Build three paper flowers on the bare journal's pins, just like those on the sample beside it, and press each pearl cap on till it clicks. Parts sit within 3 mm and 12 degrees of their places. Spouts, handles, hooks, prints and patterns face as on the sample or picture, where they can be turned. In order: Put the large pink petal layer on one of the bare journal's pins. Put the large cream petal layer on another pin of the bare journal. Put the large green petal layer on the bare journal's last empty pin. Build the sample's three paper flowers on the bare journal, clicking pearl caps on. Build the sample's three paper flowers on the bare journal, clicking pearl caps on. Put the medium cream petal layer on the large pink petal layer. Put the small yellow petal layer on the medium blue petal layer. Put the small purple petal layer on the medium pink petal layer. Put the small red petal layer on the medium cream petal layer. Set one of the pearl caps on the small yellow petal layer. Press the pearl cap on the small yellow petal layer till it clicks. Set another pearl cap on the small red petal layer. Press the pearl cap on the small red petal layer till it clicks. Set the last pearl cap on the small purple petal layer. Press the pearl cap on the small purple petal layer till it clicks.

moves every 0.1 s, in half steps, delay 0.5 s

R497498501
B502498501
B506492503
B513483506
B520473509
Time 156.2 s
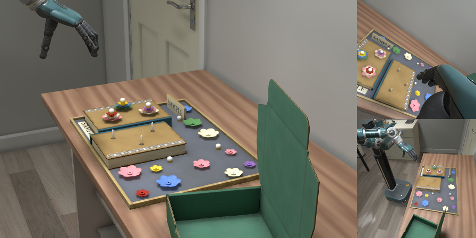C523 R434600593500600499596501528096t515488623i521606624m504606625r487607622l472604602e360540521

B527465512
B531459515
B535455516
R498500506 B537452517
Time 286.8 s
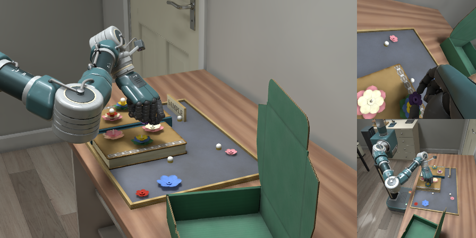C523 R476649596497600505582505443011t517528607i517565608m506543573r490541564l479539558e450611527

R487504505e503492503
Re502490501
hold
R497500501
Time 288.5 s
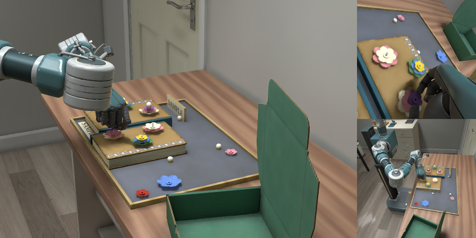C523 R457655601495600506582508443011t517528607i517565608m506543573r490541564l479539558e455598533

hold
R497500501
hold
hold
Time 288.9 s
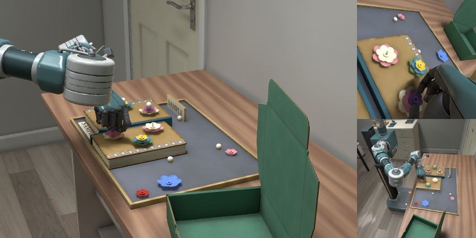C523 R457656601495600506582508443011t517528607i517565608m506543573r490541564l479539558e455596533

hold
R497504501
R497508501r500500501
R497508501i500501500m500500501l500500501
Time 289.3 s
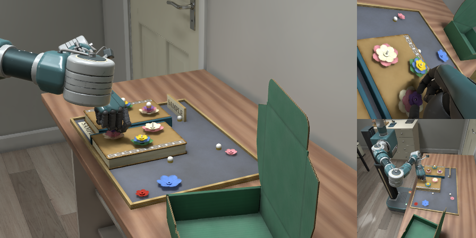C523 R457657601495600506582508443011t517528607i517565608m506543573r490541564l479539558e455596533

R497504501t500499500
R497502501t500498500i500502500m500500501r500500501l500500501
Rt500497500i500502500m500500501
Rt500497500i500503500
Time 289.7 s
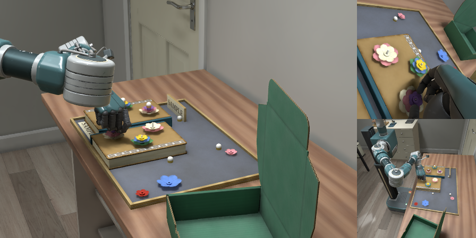C523 R457657601495600506582508443011t517528607i517565608m506543573r490541564l479539558e455596533

hold
hold
hold
hold
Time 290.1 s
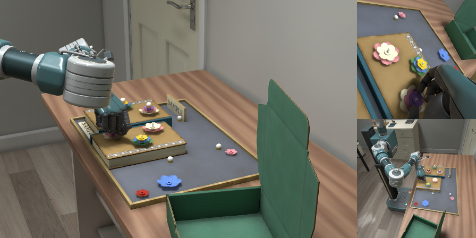C523 R457658601495600506582508443013t517527606i517567608m506543574r490541566l479539559e455597533

hold
hold
hold
hold
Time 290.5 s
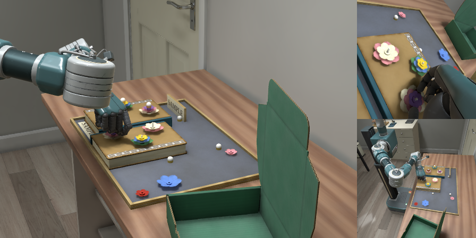C523 R457658601495600506582508443017t517525606i517570608m506543574r490541566l479539559e455597533

hold
hold
hold
hold
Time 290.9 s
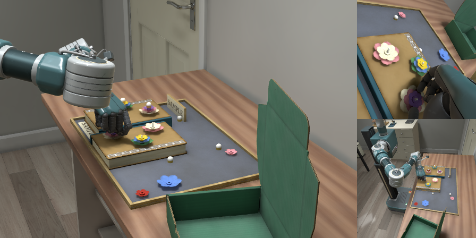C523 R457658601495600506582508443017t517525606i517570608m506543574r490541566l479539559e455597533

hold
R498488499500496500500
R501480494500492500500t500503500i500497500
R503480484500484500500t500505500i500495500
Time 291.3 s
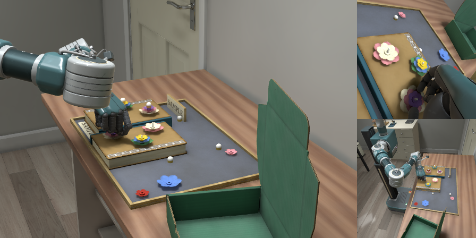C523 R457658601495600506582508443017t517525606i517570608m506543574r490541566l479539559e455597533

R508488473499474497500i500495500
R511492465499466497500i500495500
R512494462499464497500i501495500
R512494462501462498500t501501500i501495500
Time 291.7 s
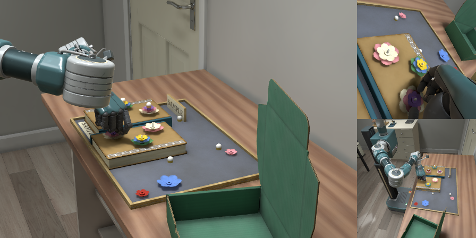C523 R457657600495600506583508445017t517525606i517570608m506543574r490541566l479539559e455597533

R515496461501462498500t501502500i501495500
R515496461499462497500t500503500i500495500
R513496460500464496500t500504500i500495500
R513498460500464496500t500504500i501495500
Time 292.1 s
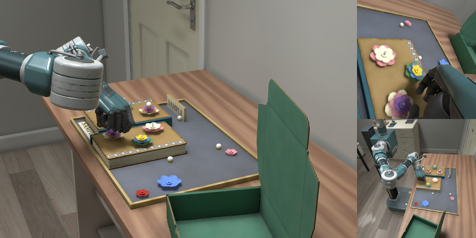C523 R459655595494600505592507461009t517529607i518564608m506543574r490541566l479539559e451594523

R513500460501462498500t500504500i501495500
R516500459500462500500t500503500i501496500
R514500458501462498500t500503500
R514500458500462496500t500503500
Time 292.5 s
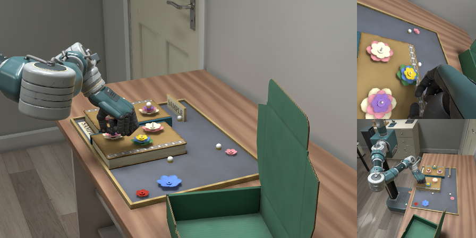C523 R463654586495600503599506487004t518532607i518557608m506543574r490541566l479539559e440592508

R514502458499464497500t500504500
R515502456499464497500t500505499
R516504454501462498500t500501499i500499499
R516504454501462498500t500502498i500496498m500500499r500500499l500500499
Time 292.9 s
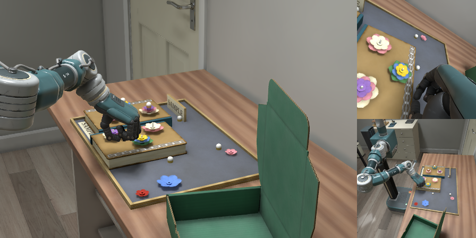C523 R466654578495600502599505514000t518536607i520552608m506543574r490541566l479539559e426591495

R516504454499462497500i500497498m500500497r500500497l500500498e455500483
R516506453499462497500l501500497e462502488
R518508449499462497500m500500497r500500497e468500493
R520512445500462496500m500500497r500500498l501501498e478498495
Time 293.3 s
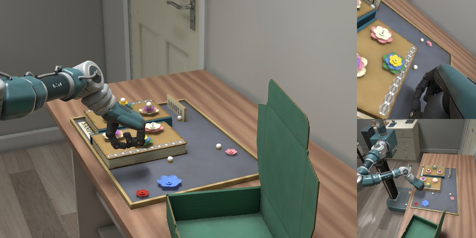C523 R470655569497600501592503539000t518540607i520552609m506543574r490541566l479539559e413589487

R520514443500462496500r500501498e486502496
R521520442501466498500l500501499
R520522445501472498500m500500499
R513520460499482497500
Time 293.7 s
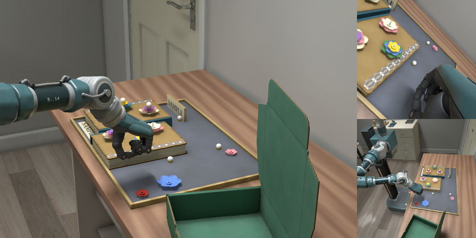C523 R474656559498600500578502562000t517539606i519551608m506543572r490541563l479539557e404589484

R506516476
R502508490
R500502496500498500500
hold
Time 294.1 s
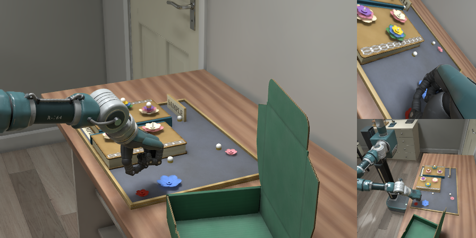C523 R479660547499600500561500579000t517539606i519551608m507543569r490541561l479540555e401589483

R497500501
hold
Rt500501499
hold
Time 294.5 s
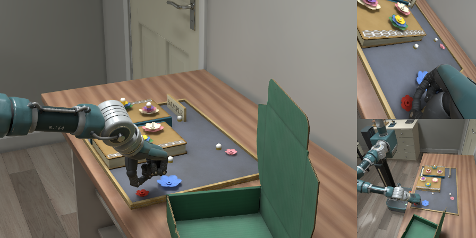C523 R481663542500600500556500583000t517539606i519551608m507544568r490541561l479540555e401589483

R497504503t500500499i500501499m500500501r500500501l500500501
R494510504t500498500i499505500m500500502r500499503l500499502
R495524502t500497500i499507500r500499505l500499504
R497534501i499506501m500500502r500499503l500499503
R499528502m500500502r500500502
R498516504m500500502
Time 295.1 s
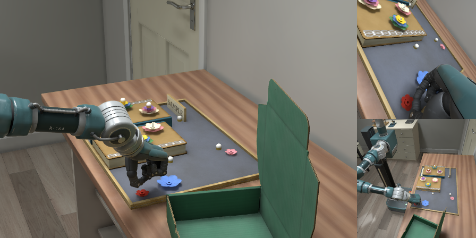C523 R481663542500600500556500583000t517539606i519551607m507543568r490541561l479540555e402590483

Rm500500502
R498500506t500500501m500500502
R498500510
R498500514t501502499i501497498r500500499
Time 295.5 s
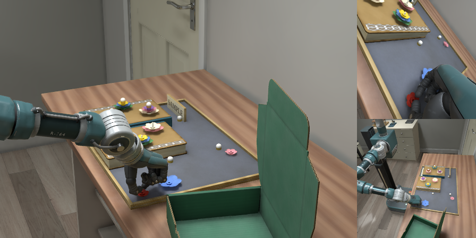C523 R481668542500600500556500583000t517536606i518558608m507543571r490540565l479539559e403590483

R498502519t501505498i501495497m500500497r500500497l501500498
R499500522t501506497i501493497
R500500524t501505498m500500497r500500497l501501497
R500498524m500500497r499500497
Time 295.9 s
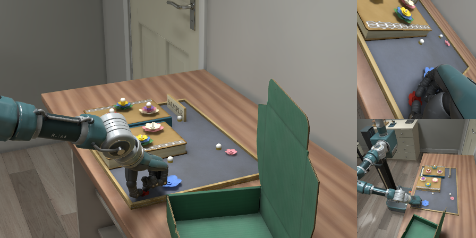C523 R481669543500600500556500583000t517536606i518558608m507543573r491540566l478539559e404590484

R500498524t500501500i500499500m500500497l500500498
R500498524t500500501i500501501m500500497r500500497l500500498
R500498524t500499501i500502501m500500497l500500498
R499498522t499496502i499504502m499500504r500500503l500500502
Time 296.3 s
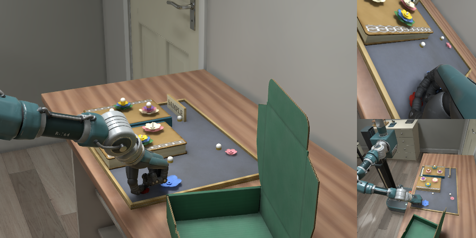C523 R481670546500600500556500583000t518540604i519553605m507543571r491540563l479539557e406590484

R498498519m499500506
R498498514
R500498511r500500502l500500502
R499498508m500500502r500500502
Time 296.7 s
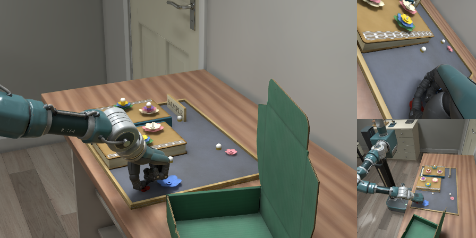C523 R481670551500600500556500583000t518540604i519554606m507543567r490540560l479540555e408590485

R498494506r500500502l500500502
R497488503t501497500i500502500r500500502
R496482498497504501500t500492500i499508500m500501501
R495480496497508501500t500489500i499512499
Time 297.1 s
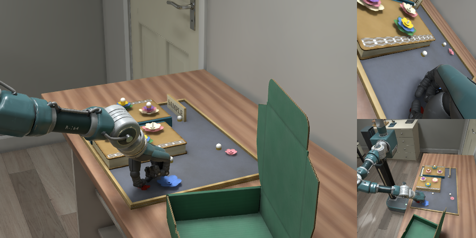C523 R482670554500600500556500583000t517537606i518558608m506543572r490540563l478540557e410590486

R494486498t499490501
hold
Rt500497500
hold
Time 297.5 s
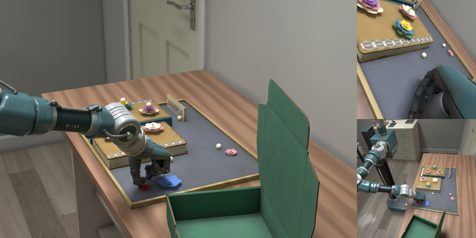C523 R482668555500600500556500583001t518535606i518559608m506543574r490540566l478539559e411590486

hold
hold
R497494492500496500500
R496492483500494500500
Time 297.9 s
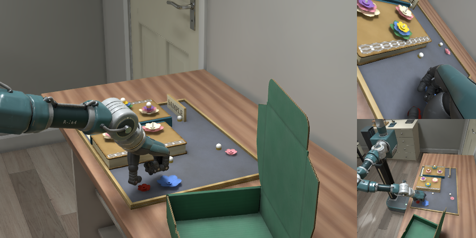C523 R481666554500600499559501581018t517524607i517570607m506544574r490540566l478540559e409590486

R498492475500490500500
R496496474500488500500
R497500481500490500500
R496504489
R497504497
hold
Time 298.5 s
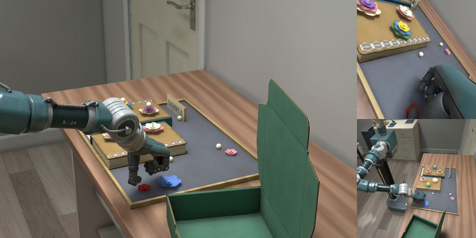C523 R481665552499600499557501582018t517524606i517570607m506544574r490540566l478540559e408590485

hold
hold
R497506501
R497514503
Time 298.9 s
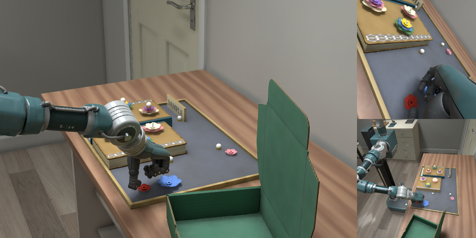C523 R481666548499600499552501586018t517524606i517570607m506544574r490540566l478540559e407590485

R497518503
R497516501
R496510500
R497504501
R497500503
